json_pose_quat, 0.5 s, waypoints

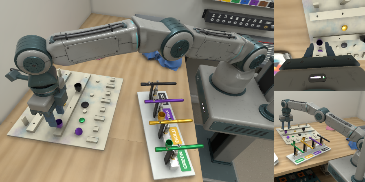R 690 352 882, 0 1 -100, 1 -100 -1, 40. Base. Camera 441 654 1341, 3 -72 -70, -99 -13 9
{"arm": {"position": [0.690, 0.352, 0.882], "rotation": [0.006, -1.000, -0.004, -0.002], "gripper": 0.040}, "base": [0.000, 0.000, 0.000]}

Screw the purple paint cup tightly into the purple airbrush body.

{"arm": {"position": [0.691, 0.351, 0.851]}}
